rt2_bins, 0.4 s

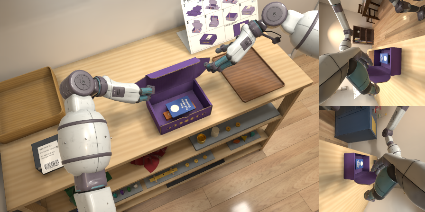R 786 -97 1009, 56 46 -69, -63 78 1, 78, tips 21 9 153, 30 107 154, 6 107 154. L 779 240 1006, 56 -43 -71, 61 80 0, 78, tips 21 -9 153, 30 -107 155, 5 -107 155. Base. Camera 187 352 1808, 51 -17 -84, -39 -92 -5

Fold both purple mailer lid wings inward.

0 141 140 111 127 124 126 102 128 134 128 128 123 128 128 126 128 142 124 114 129 124 127 109 128 119 128 128 133 128 128 130 128 128 128 128
